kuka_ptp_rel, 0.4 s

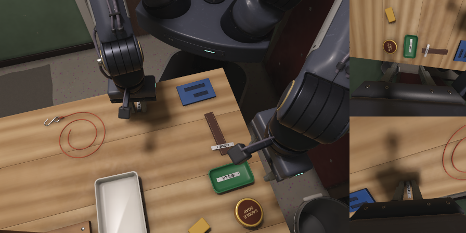R joints -22 44 1 94 -24 52 13, 473 -50 20, 0 0 -100, 43 -90 0, 20. L joints 7 32 10 74 -26 77 -42, 539 277 146, 0 0 -100, -77 -64 0, 60. Torso joints 427. Camera 738 180 658, -39 -18 -90, -38 93 -2

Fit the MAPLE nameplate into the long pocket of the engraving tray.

R: PTP_REL {A1 0.14, A2 0.61, A3 -0.19, A4 0.30, A5 -0.22, A6 -0.94, A7 0.16}
